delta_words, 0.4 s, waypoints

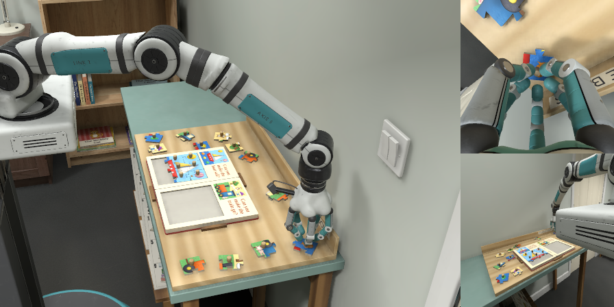R 204 850 991, 0 100 0, 96 0 27, 21, tips 0 -18 147, 18 -6 146, 11 15 146, -11 15 146, -18 -6 147. Base. Camera 911, 1 53 85, 100 -1 0

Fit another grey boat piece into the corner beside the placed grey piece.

R down 19 tipaway 0 close 8t500505500i496501500m498497500r502496500l505501500 B500500500
